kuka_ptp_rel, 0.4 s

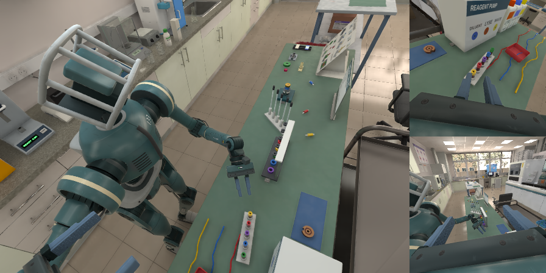R joints -16 83 69 103 -25 76 -39, 308 -331 603, 38 92 -10, 92 -36 15, 110. L joints 21 19 -28 107 -123 66 -31, 479 15 126, 34 -75 -56, -91 -41 0, 27. Torso joints 477. Base. Camera 512 -354 924, -27 60 -75, 95 28 -12

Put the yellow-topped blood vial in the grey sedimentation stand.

R: PTP_REL {A1 -0.01, A2 -0.06, A3 0.00, A4 0.07, A5 -0.02, A6 -0.02, A7 0.00}
L: PTP_REL {A1 0.35, A2 -3.69, A3 -2.85, A4 -7.12, A5 -3.74, A6 -4.02, A7 -1.97}
